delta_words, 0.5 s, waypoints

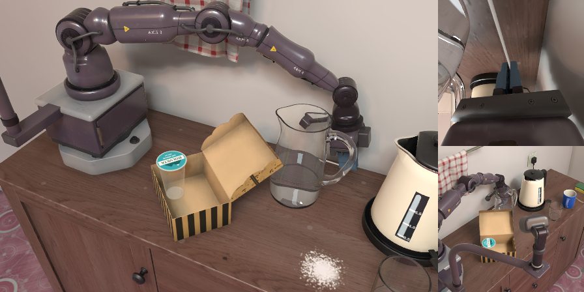R 298 585 664, 22 97 -12, 48 0 88, 3. Camera 1442, 0 63 78, 100 0 0

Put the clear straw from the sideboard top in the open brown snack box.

R right 3 up 165 near 28 tipnear 2 cw 6 tipright 3 open 3
